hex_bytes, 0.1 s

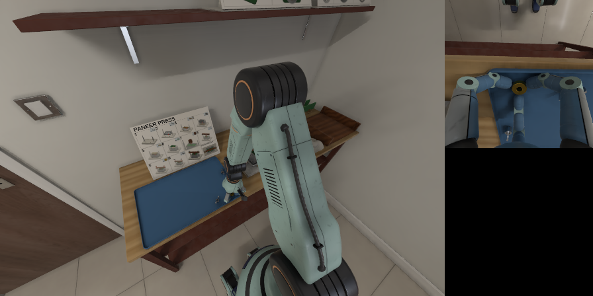R 47 710 363, 0 100 1, -100 0 -1, 28, tips 0 -22 132, 19 11 132, -19 11 132. Base. Camera 712, 0 71 70, 100 0 0

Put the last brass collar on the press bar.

800800800800800800CDA8008178047EE7F07FF81C7F1805800800800
